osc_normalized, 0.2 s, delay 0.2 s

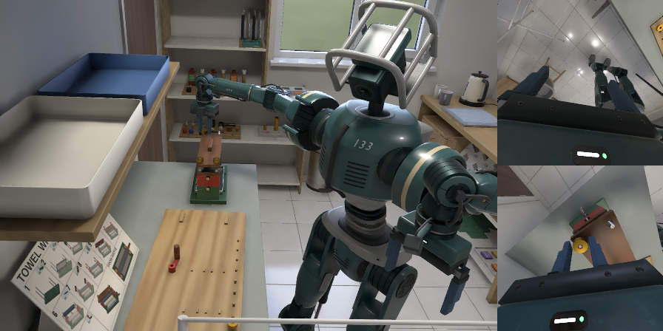R 142 -767 196, 0 0 -100, -60 80 0, 32. L 298 388 370, 0 0 -100, 0 -100 0, 110. Base. Camera 864 690 887, -48 -74 -47, -85 53 4

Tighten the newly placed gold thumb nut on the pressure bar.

[0.002, 0.000, 0.003, 0.001, -0.001, 0.648, 0.42, 0.000, 0.000, 0.000, 0.000, 0.000, 0.000, -1.00, 0.000, 0.000, 0.000]
